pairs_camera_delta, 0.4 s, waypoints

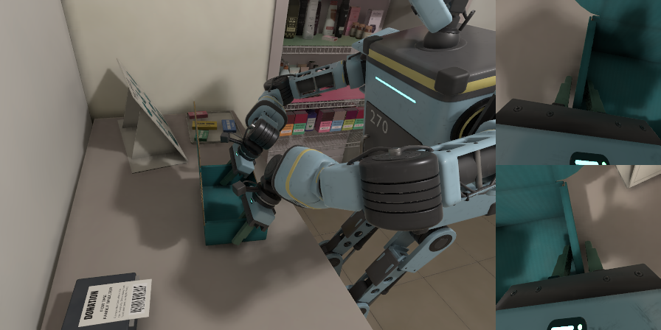R -78 41 942, -59 63 50, -17 -71 68, 26. L -30 181 744, -55 78 31, -18 -47 86, 25. Base. Camera 1459, 7 -82 -56

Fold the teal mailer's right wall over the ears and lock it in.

R: position x=-1 y=-9 z=-10 rotation rx=-5.7 ry=+0.8 rz=-0.5 grip=+9 | L: position x=-3 y=-12 z=-8 rotation rx=+3.5 ry=-0.7 rz=+1.0 grip=+12 | base forward=+0 left=+0 turn_left=+0.0
